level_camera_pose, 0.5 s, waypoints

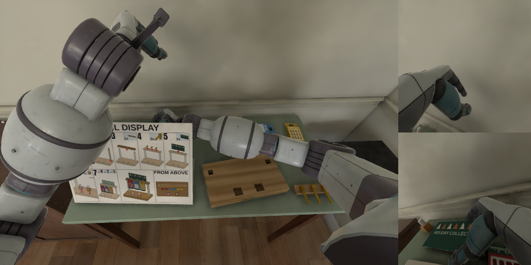R -216 622 561, -79 62 -4, -3 2 100, 76, tips 27 -8 153, 21 121 154, 8 54 93. L -116 218 489, 36 65 67, 61 38 -69, 11, tips 22 -36 153, 24 -80 154, 9 -55 93. Base. Camera 1429, 0 76 65, 100 0 0
R446655390421562496497502600076t500500500i500500500m500500500 L471555372536565567561538431011t500500500i500500500m500500500 B500500500

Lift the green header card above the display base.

R445654390422563498497500600069t492505501i500497500m500500499 L471554372536565567561538431011
